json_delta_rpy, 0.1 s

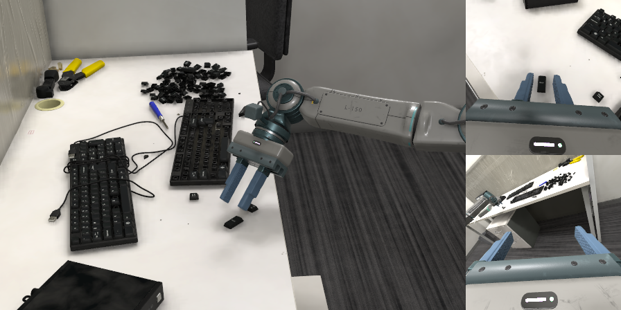R 548 -343 953, 43 85 -30, 76 -52 -39, 110. L 537 737 800, 9 73 -68, 99 -13 0, 34. Camera -179 1708 1519, 53 -71 -46, -82 -58 -4

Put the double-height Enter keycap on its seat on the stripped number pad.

{"left": {"position": {"x": 0.0, "y": 2.3, "z": -5.6}}}
